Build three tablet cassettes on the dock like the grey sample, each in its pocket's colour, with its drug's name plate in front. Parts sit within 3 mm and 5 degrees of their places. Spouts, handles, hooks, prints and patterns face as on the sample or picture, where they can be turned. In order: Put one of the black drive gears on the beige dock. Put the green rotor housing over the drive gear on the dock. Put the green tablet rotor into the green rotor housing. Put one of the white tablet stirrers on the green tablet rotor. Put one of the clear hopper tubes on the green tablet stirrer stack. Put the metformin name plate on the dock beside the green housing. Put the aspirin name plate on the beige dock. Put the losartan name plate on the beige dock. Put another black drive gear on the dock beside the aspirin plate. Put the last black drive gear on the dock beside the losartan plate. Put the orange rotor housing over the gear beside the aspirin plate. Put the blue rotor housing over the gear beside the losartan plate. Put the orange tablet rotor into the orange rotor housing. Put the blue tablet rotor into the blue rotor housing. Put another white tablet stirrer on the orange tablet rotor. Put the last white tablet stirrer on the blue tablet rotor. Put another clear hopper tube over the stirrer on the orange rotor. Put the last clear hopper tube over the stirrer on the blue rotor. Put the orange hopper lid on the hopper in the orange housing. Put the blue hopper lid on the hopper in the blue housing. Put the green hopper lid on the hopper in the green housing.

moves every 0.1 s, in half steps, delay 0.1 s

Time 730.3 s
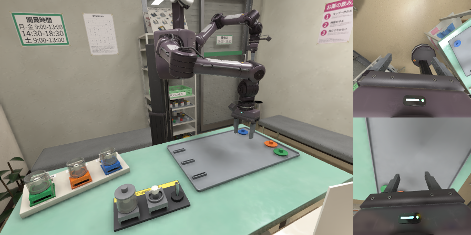C520 R575592430500600500440500580067e507507411 L629522562500600500463500407110e578444617

R602514525e610480552
R601514523e603490564
R590512520e589500567
R572510517
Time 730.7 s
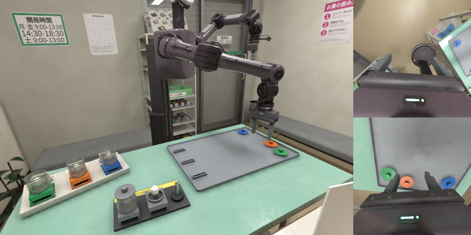C520 R601596436500600500440500580067e534503425 L629522562500600500463500407110e578444617

R548506512
R525504507
R508502502
hold
